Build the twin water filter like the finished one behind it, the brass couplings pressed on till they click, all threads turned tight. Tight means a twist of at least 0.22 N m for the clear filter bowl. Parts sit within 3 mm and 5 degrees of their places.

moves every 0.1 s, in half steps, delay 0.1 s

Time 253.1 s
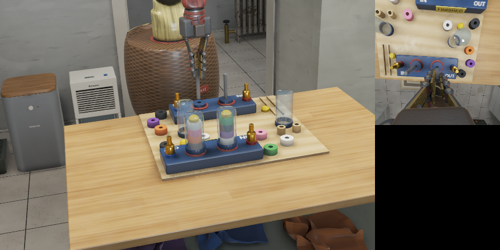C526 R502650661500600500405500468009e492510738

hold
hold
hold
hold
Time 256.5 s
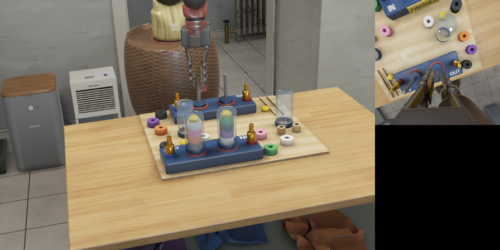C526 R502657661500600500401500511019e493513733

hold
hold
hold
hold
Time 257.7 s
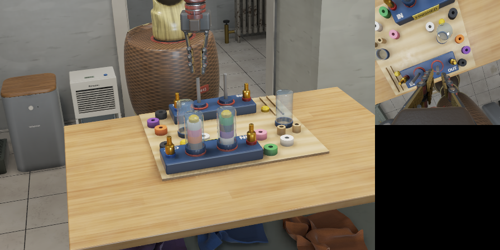C526 R503644661500600500401500511025e492508740

R542502461502496500500
R561528445502496500500
R574542433
R579548430500496500500
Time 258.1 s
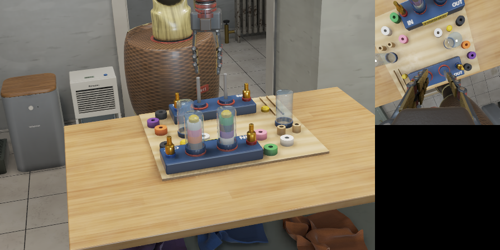C526 R512644652499600500400499509052e495510735

R579548429
R579548429499496498500
R581548429499496498500
R581548427498496500500
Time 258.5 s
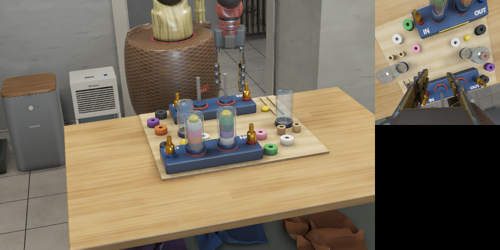C526 R528654638499600501400499506052e504520719

R581548427498496500500
R581550427
R580548425497496497500
R579550427
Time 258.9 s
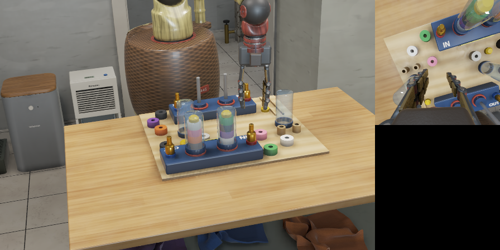C526 R545664623499600501400499504052e515534705

R577546428498496500500
R569544436498496500500
R560536447
R544526463
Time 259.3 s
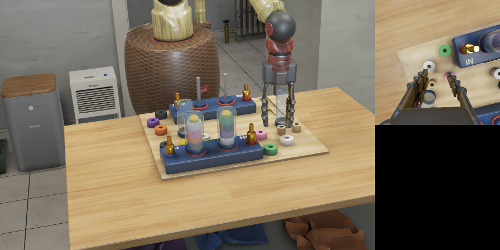C526 R560673609499600501400499501052e524551694

R528516476
R515510487
hold
hold
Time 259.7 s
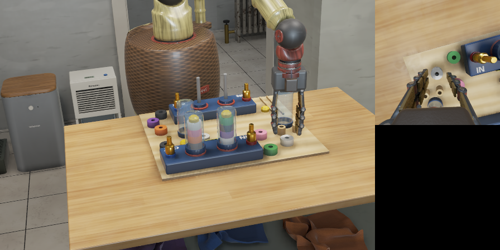C526 R565675605499600500400499500052e528559690

hold
hold
hold
R502504500
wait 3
R504524501
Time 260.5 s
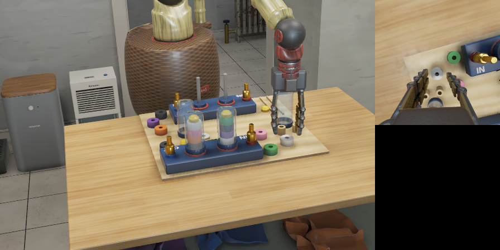C526 R565675605500600500400500500052e528559690

R505544503
R505548505
R506534501
R504518501
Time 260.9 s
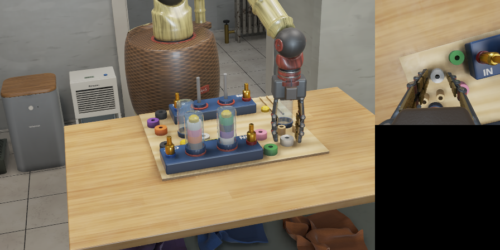C526 R565682606500600500400500501052e528562689

hold
hold
R502504499500498500484
R502504499
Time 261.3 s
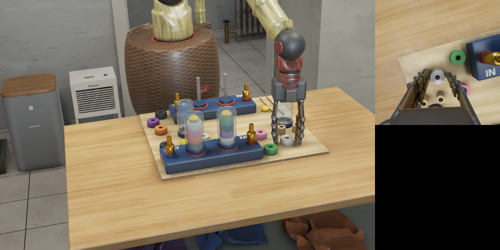C526 R565683606500600500400500500052e529563689

hold
hold
hold
hold
